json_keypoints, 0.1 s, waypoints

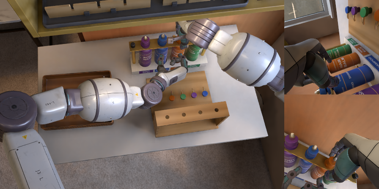R 830 -155 220, 1 0 -100, 100 -5 1, 48, tips 22 22 153, 30 91 154, 6 91 154. L 775 -110 167, 94 -6 -35, 6 100 1, 36, tips 22 -19 153, 21 -96 154, 8 -55 95. Base. Camera 263 77 1195, 33 -4 -94, -13 -99 0
{"right": {"points": [829.1, -155.1, 340.5, 795.8, -153.0, 220.2, 864.0, -156.5, 220.7], "thumb": [21.6, 22.1, 153.3], "index": [29.8, 90.6, 154.4], "middle": [6.0, 91.0, 154.1]}, "left": {"points": [662.8, -102.6, 208.3, 776.9, -81.7, 166.8, 773.3, -137.3, 166.4], "thumb": [21.6, -19.2, 153.4], "index": [21.2, -96.1, 154.4], "middle": [8.4, -54.5, 95.4]}, "base": [0.0, 0.0, 0.000]}

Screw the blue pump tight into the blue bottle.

{"right": {"points": [829.8, -155.3, 350.5, 798.3, -153.6, 230.2, 863.4, -156.2, 230.7], "thumb": [21.7, 25.4, 152.8], "index": [29.8, 90.4, 154.4], "middle": [5.6, 91.9, 154.2]}, "left": {"points": [670.6, -85.2, 198.9, 786.0, -60.1, 164.1, 784.7, -115.4, 163.9], "thumb": [21.2, -19.2, 153.5], "index": [21.0, -96.6, 154.3], "middle": [8.3, -54.3, 94.0]}, "base": [0.1, -0.1, 0.001]}
